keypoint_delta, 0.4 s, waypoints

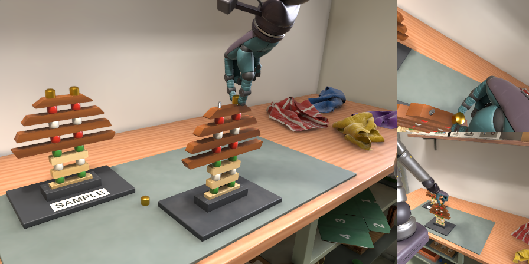R 84 149 641, 0 100 0, -42 0 91, 7, tips 15 31 125, 15 63 126, 6 44 74, -9 40 66, -21 39 60. Base. Camera 394, 1 33 94, 100 -4 0

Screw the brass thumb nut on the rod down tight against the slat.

R500500500497500506503500494t501506498i501495498m500500495r500500496l500500496 B500500500
